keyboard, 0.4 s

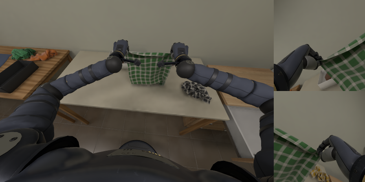R 211 324 503, 8 71 70, 8 -71 70, 0, tips 12 48 120, 17 61 125, 4 59 125, -13 53 121, -27 55 109. L -62 325 533, 8 71 70, -8 71 -70, 0, tips 13 -43 124, 22 -50 126, 4 -49 126, -13 -47 122, -28 -49 110. Base. Head 8 55. Camera 1464, 0 82 57, 100 0 0

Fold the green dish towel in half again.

R> a6 f45 s50 k1 L> a6 f44 s50 k2
